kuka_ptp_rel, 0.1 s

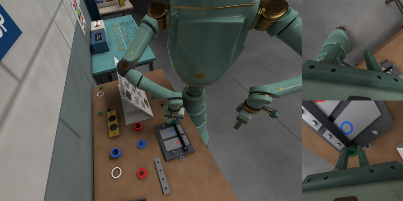R joints 63 28 -108 100 80 -78 104, 334 -112 51, 0 0 -100, 2 -100 0, 26. L joints 54 53 -82 118 90 -98 153, 337 225 142, -1 0 -100, 84 -54 0, 66. Torso joints 512. Base. Camera 802 -66 806, -61 -23 -76, -24 97 -10

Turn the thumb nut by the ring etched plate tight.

R: PTP_REL {A1 -0.81, A2 0.23, A3 1.04, A4 0.03, A5 -0.20, A6 -0.74, A7 11.95}
R: GRIP(0.0)
